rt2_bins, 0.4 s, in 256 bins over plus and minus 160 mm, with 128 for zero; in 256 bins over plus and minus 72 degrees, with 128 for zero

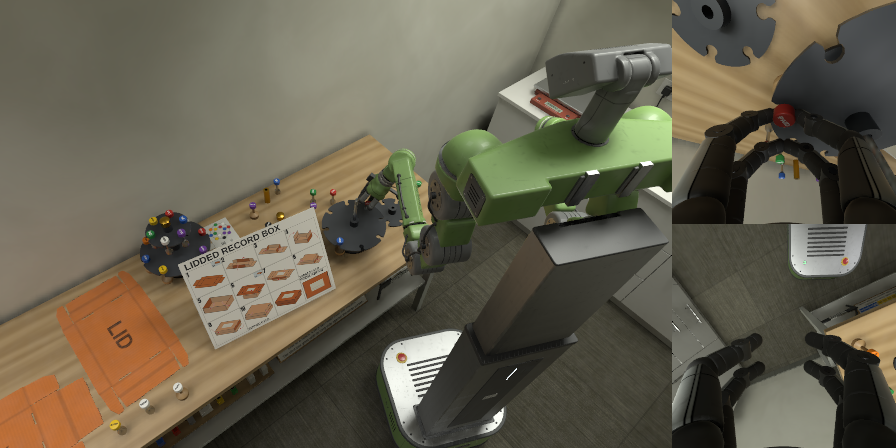R 373 -265 190, 0 0 -100, 0 100 0, 46, tips 18 -31 146, 18 31 147, -18 31 147, -18 -31 147. L 488 255 111, 24 33 -91, -82 58 0, 17, tips 19 16 146, 18 -16 146, -18 -5 142, -18 5 142. Base. Camera -495 647 1324, 59 -18 -79, -24 -97 4

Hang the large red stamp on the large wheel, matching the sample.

0 128 128 128 128 128 128 162 128 128 128 128 128 128 128 128 128 128 128 128 114 117 127 128 128 128 250 128 128 128 128 128 128 128 128 128 128 128 128 128 128 128
